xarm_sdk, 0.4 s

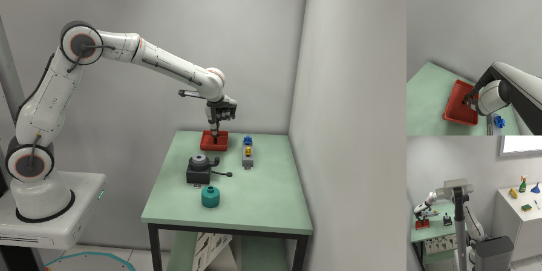R 563 439 889, 1 6 -100, 21 98 7, 1, tips 22 48 176, 23 77 178, 9 65 89, -15 62 79, -31 59 72. Camera 637 -698 1465, -10 88 -47, 99 11 -1
arm.set_servo_cartesian([563.4, 438.6, 888.9, 176.2, -0.1, 168.0])
arm.set_gripper_position(6)
arm.move_thumb(21.5, 48.3, 176.4)
arm.move_index(23.3, 76.6, 178.5)
arm.move_middle(8.9, 64.6, 88.7)
arm.move_ring(-14.7, 61.7, 78.9)
arm.move_little(-31.4, 59.5, 71.6)

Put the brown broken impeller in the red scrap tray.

arm.set_servo_cartesian([563.3, 438.6, 889.0, 176.3, -0.2, 168.5])
arm.set_gripper_position(16)
arm.move_thumb(21.4, 46.6, 176.5)
arm.move_index(23.2, 78.1, 178.7)
arm.move_middle(8.9, 64.6, 88.1)
arm.move_ring(-14.3, 62.0, 78.6)
arm.move_little(-31.4, 59.5, 72.6)
